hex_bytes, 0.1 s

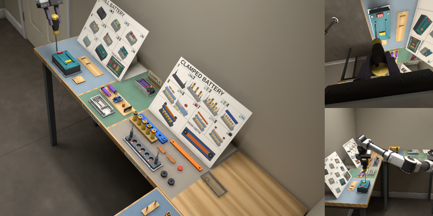R -365 860 1388, 29 91 -31, 72 1 70, 32. Base. Camera 1111, 12 69 72, 99 -17 0

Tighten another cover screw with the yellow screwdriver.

8527E68117E27F87ACFF6800800800
